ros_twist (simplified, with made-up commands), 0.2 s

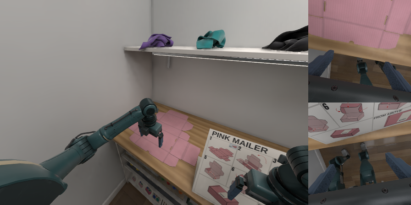R 295 -209 192, -1 1 -100, -21 -98 -1, 110. L 458 164 148, 6 -2 -100, -30 -95 1, 110. Base. Head 19 31. Camera 115 29 591, 81 28 -51, 32 -95 0

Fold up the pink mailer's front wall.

right_twist: {linear: {x: 0.000, y: 0.000, z: 0.000}, angular: {x: 0.00, y: 0.00, z: 0.00}}
right_gripper: {position: 0.110}
left_twist: {linear: {x: 0.000, y: 0.000, z: 0.000}, angular: {x: 0.00, y: 0.00, z: 0.00}}
left_gripper: {position: 0.110}
cmd_vel: {linear: {x: 0.146, y: 0.150}, angular: {z: 0.05}}
head: {pan: 0.00, tilt: 0.00}
